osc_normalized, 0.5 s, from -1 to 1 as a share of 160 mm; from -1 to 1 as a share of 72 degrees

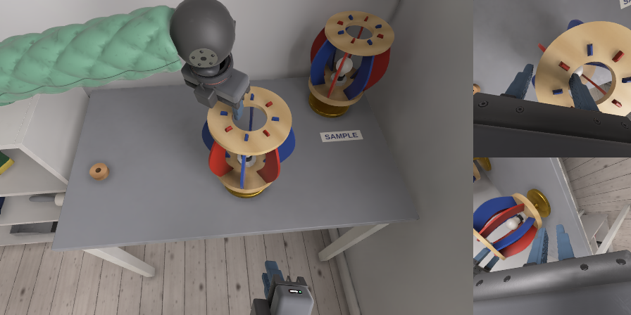R 509 -22 188, 55 46 -70, -68 -24 -69, 15. L 724 223 267, 24 5 -97, 5 -100 -4, 60. Base. Camera 425 -6 697, 42 28 -86, 55 -84 0

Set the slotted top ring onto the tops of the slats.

[0.000, 0.000, 0.000, 0.000, 0.000, 0.000, 0.72, -0.018, 0.030, 0.317, 0.006, -0.048, 0.000, -0.09, 0.000, 0.000, 0.000]
